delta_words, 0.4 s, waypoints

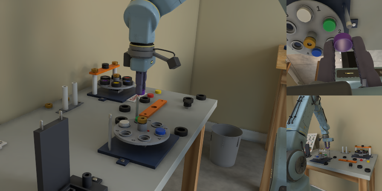R 2 234 743, 0 100 1, 27 -1 96, 23. Base. Camera 367, 2 32 95, 100 -5 0

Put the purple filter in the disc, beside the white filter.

R left 29 down 37 near 94 ccw 11 close 5 B500500500
